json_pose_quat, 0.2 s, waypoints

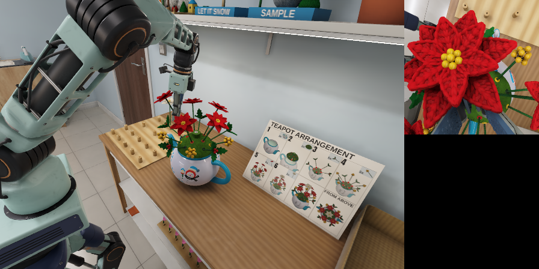R 490 87 311, -10 13 -99, 78 63 0, 2. Base. Camera 136 -513 666, 54 65 -53, 78 -62 4
{"arm": {"position": [0.490, 0.087, 0.311], "rotation": [0.074, -0.431, -0.898, -0.035], "gripper": 0.002}, "base": [0.000, 0.000, 0.000]}

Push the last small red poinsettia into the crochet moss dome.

{"arm": {"position": [0.490, 0.079, 0.302], "rotation": [0.091, -0.387, -0.917, -0.040], "gripper": 0.000}}
